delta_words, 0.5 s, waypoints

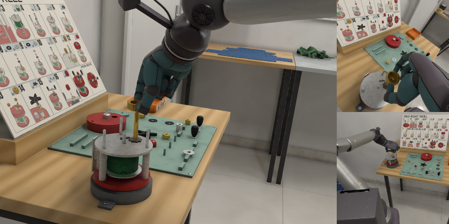R -37 199 645, -30 95 -4, -15 0 99, 18, tips 17 24 107, 17 68 108, 6 45 63, -10 42 56, -22 42 50. Base. Camera 339, 3 29 96, 100 -8 0

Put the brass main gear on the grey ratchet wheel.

R left 1 down 12 near 1 close 15t500503499i501496498m500500500r500500500l500500500 B500500500
